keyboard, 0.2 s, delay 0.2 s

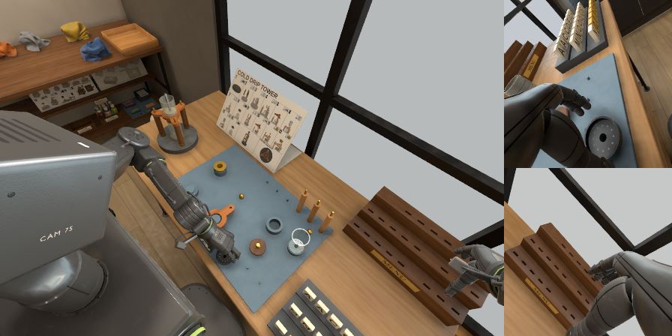R 427 485 128, 0 100 0, 66 0 75, 81, tips 13 -10 103, 18 89 104, 3 90 105, -11 90 102, -24 88 86. L -71 767 252, -1 100 -1, -92 0 39, 71, tips 13 2 104, 20 -81 105, 5 -81 106, -8 -34 55, -18 -33 50. Base. Camera 820, 2 78 62, 100 -3 0

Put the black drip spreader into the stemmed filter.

-
